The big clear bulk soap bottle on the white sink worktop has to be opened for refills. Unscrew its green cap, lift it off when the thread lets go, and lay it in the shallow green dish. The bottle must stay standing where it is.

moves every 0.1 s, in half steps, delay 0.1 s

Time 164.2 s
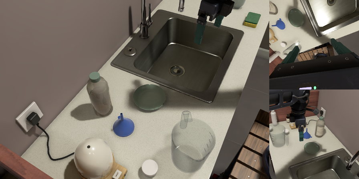C551 R552624403494600500568504574110e680558391

hold
R492500499503510504500
R482502499507528509495
R465504497510550517500
R453506497512568525496
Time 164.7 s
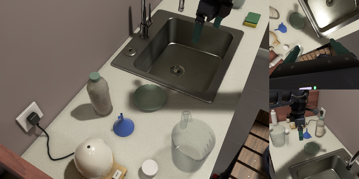C551 R550624403491600503575505566105e679556388

R441508496507586531500
R432508494501598538497e460442389
R428508494494604541500
R426508492488604542496
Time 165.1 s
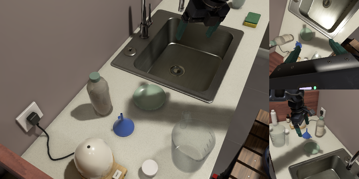C551 R539626402477596516596521517098e674546370

R426508490480604543500
R424506491474604544496
R426506489466602543500
R426506489462602542497
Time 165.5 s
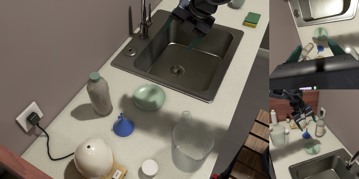C551 R525627401464590524577543452090e661537351

R428508488457600539500e422480453
R425508487455600537496
R425508487453598535500
R427508486450598533496
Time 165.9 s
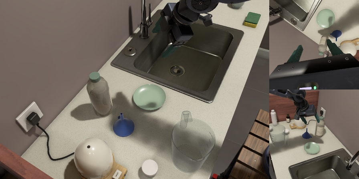C551 R511628399458587525519535408083e646533340

R430508488448598532500
R429508486446598530497
R429510486445598526500
R429510486445598522496
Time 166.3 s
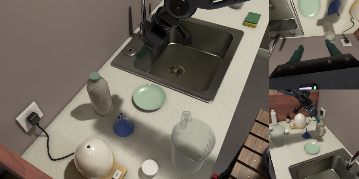C551 R498630396456587523455501411076e631532335

R429510486444598520500
R431512486444600518496
R431512486445600514500
R431514486447602510495e406514477
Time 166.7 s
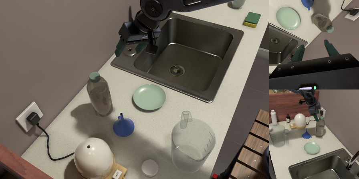C551 R485632394459589519414468460068e615532332

R433514485448602505500
R435516485450604501495
R439518487453606497500
R439520487456606492500
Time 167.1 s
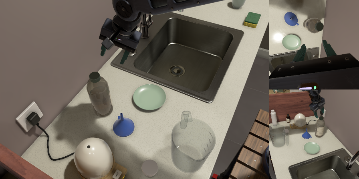C551 R473635391467593514412464532058e597535328

R441524484460606488500
R445526486465608481500e373552458
R454526488470600476500e375558459
R462524489478586475500
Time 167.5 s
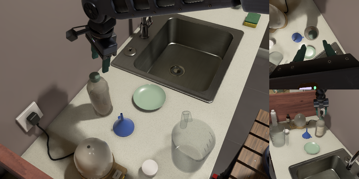C551 R462640389483598507453486587058e576543322

R473522494485566478500
R481518493489548481500
R492512497494528489500
R496506499497514494500
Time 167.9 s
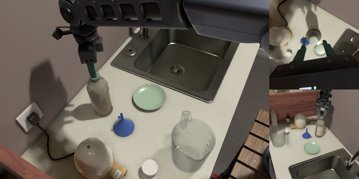C551 R457643387499600500491499600058e558552317

R500502500500504498500
hold
hold
R500512498500500500495
R500528498500500500494
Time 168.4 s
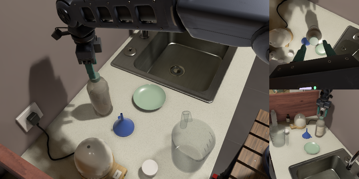C551 R457644387500600500494500600058e555554317

R500542498
R502544500
R500536500
R500526500
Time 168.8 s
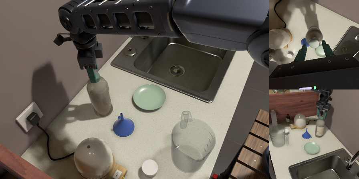C551 R457650387500600500495500600052e554555316

R500514500
hold
hold
R500500500500500500460
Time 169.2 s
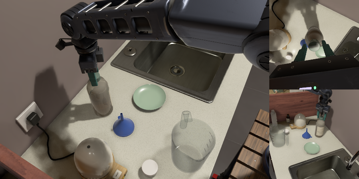C551 R457654387500600500494500600052e553556316

R500500500500500500460
R500500500500500500460
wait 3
R500498500500500500460
hold
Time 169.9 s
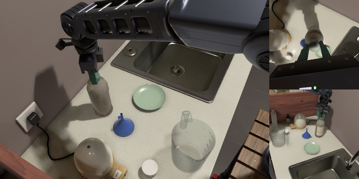C551 R457654387500600500494500600037e553556316

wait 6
R500508500
R500518500
R500528500
R500536500
R500542500
R500546500500498500500
R500548500500494500500
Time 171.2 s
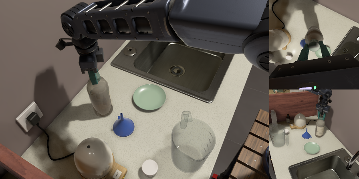C551 R457654387500600500494500600037e552556317

R500550500500486500500
R500550500500476500500
R500550500500464500500
R500550500500458500500
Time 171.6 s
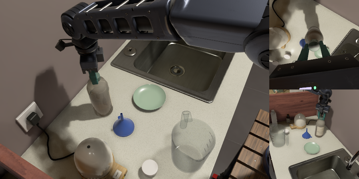C551 R457654387500600500487500599037e553556317

R500550500500456500500
R500550500500458498500
R500550500500460498500
R500550500500472500500
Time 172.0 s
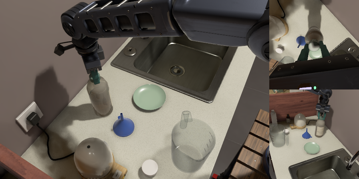C551 R457654387500600500462500593037e554554320

hold
hold
hold
R500534498500484500500
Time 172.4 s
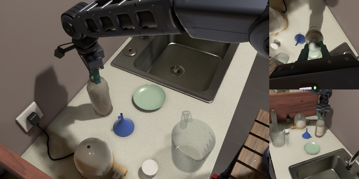C551 R457654387500600500452500587037e555554322

R500520498500464498500
R500516498500440500500
R500516498500420500500
R500516498500400500500e508494527
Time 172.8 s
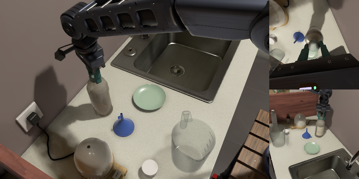C551 R457654387500600500436500577037e556553324

R500516498500386500500
R502516498500378500500
R502518498500376500500
R502518498500374500500
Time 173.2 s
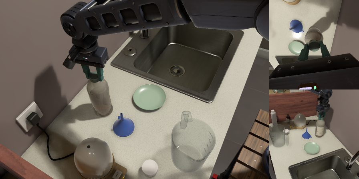C551 R457654387500600500402500520037e559551329

R502518498500374498500
R502518498500374498500
R502518498500376500500
R502518498500376500500
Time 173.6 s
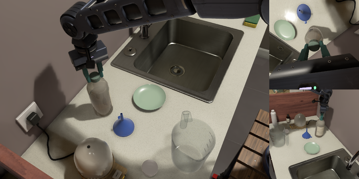C551 R456654387500600500417500444037e562550336

R502518498500376500500e506500527
R502518500500374498500
R504520499500374500500
R504520499500376500500
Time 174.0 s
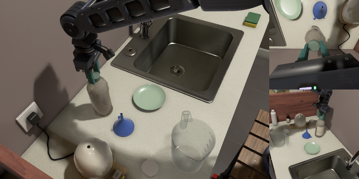C551 R456653387500600500481500402037e564549342

R504520499500376500500
R502520500500376498500
R502520500500374498500
R502520500500376498500
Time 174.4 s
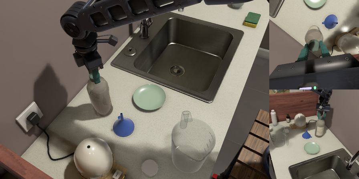C551 R456653387500600500556500417037e566549348

R502520502500376500500
R502520502500376500500e504504530
R502520502500378500500
R502522502500398500500
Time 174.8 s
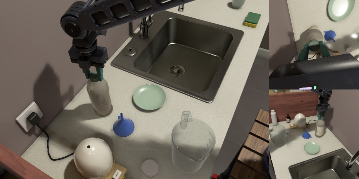C551 R456653387500600500598500482037e568549353

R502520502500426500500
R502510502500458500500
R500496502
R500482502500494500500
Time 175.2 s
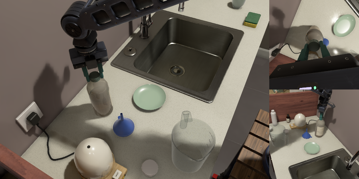C551 R457653387500600500595500532037e570549357

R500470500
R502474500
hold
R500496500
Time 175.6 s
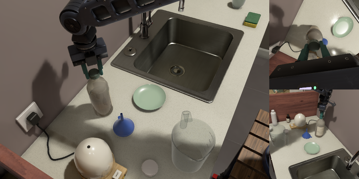C551 R457649387500600500594500535037e571548357

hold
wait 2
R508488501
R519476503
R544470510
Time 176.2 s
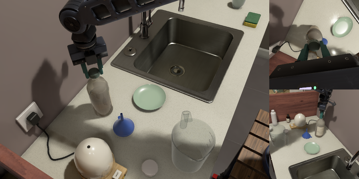C551 R457649387500600500594500535038e571548357

R565478517
R593496525
R607514529
R613534528
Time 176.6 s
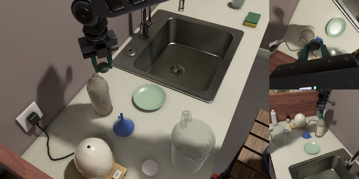C551 R468645390499600500594501535037e581543354

R609550527
R600568524
R592580523
R578594521
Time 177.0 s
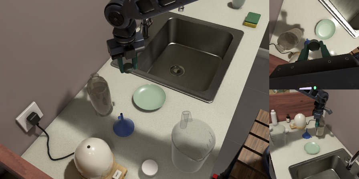C551 R488653395499600500594501535037e592539352

R565602517
R550612513
R538614509
R525604506
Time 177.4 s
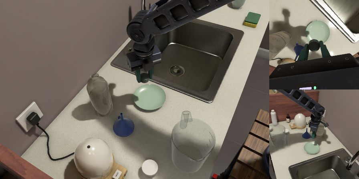C551 R501672398500600500594500535037e592539354

R514588502e457520524
R508566501
R502548500
R502526500
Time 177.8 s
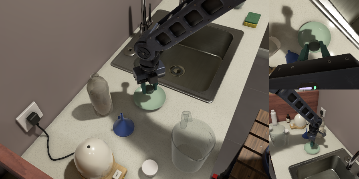C551 R504689399500600500594500535037e585543359

R500510500
hold
hold
R500512500
R500526500
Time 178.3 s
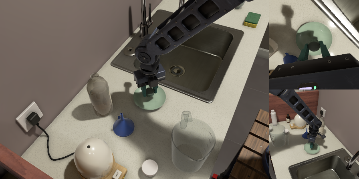C551 R505693399500600500594500535037e583544361

R500534500
R500532500
R500526500
R500518500
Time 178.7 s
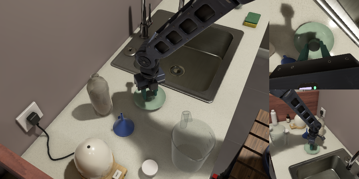C551 R505698399500600500594500535037e580546363

R500510500
hold
hold
hold
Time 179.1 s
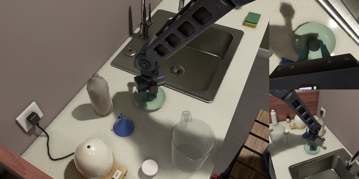C551 R504700399500600500594500535037e579547364

hold
hold
R500502500
hold
hold
R500502500500500500516
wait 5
R500490500500500500503
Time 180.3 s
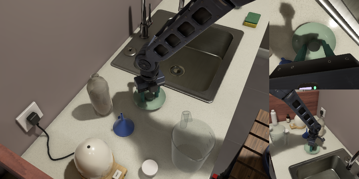C551 R504701399500600500594500535053e578547364

R500474500
R502450500500500502507
R504432497503500504500
R505414495505500507508
